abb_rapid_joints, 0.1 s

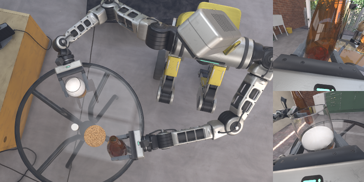R joints 131 131 -110 100 -47 67 -65, 322 -509 865, 83 50 -25, 52 -86 0, 81. L joints 68 -11 -71 61 -114 14 -19, 525 -304 879, 37 -93 -9, -92 -34 -20, 68. Torso joints 215. Camera 527 -203 2178, -19 -4 -98, -21 98 0
T_ROB_R: MoveAbsJ [130.9,131.3,-109.7,100.4,-47.4,67.4,-65.1], vmax, fine, tool0;
T_ROB_R: g_MoveTo 81.3;
T_ROB_L: MoveAbsJ [67.6,-11.5,-70.6,61.4,-113.5,14.0,-19.2], vmax, fine, tool0;
T_ROB_L: g_MoveTo 68.4;
Set_torso [214.7];

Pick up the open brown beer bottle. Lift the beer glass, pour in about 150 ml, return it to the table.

T_ROB_R: MoveAbsJ [130.6,132.9,-110.7,108.4,-47.5,65.5,-62.8], vmax, fine, tool0;
T_ROB_R: g_MoveTo 75.2;
T_ROB_L: MoveAbsJ [70.8,-9.9,-72.5,62.6,-114.2,13.6,-23.2], vmax, fine, tool0;
T_ROB_L: g_MoveTo 63.1;
